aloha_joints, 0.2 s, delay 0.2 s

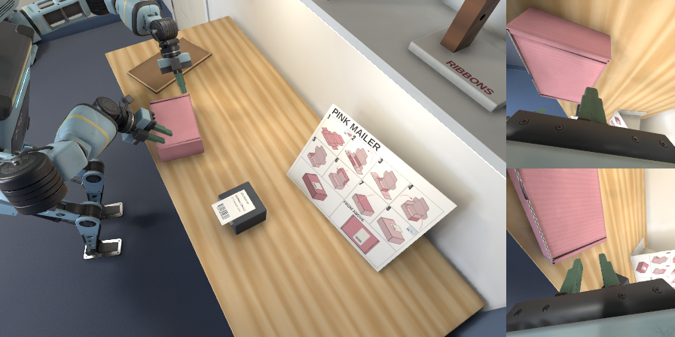R joints 144 36 -119 124 -127 62 2, 546 -126 899, 64 10 -76, 75 12 65, 30. L joints 125 34 -97 82 -68 56 -37, 620 88 892, 12 -54 -83, 98 20 2, 0. Torso joints 343. Base. Camera 712 -805 1694, 10 53 -84, 98 -19 0
[2.182, 0.585, -1.696, 1.439, -1.181, 0.979, -0.642, 0.00, 2.510, 0.631, -2.071, 2.165, -2.221, 1.087, 0.043, 0.27, 0.343, 0.000, 0.000, 0.000]

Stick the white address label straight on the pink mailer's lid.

[2.338, 0.501, -1.805, 1.530, -1.239, 1.175, -0.472, 0.00, 2.542, 0.913, -2.092, 2.001, -2.098, 0.857, -0.449, 0.27, 0.344, 0.000, 0.000, 0.000]
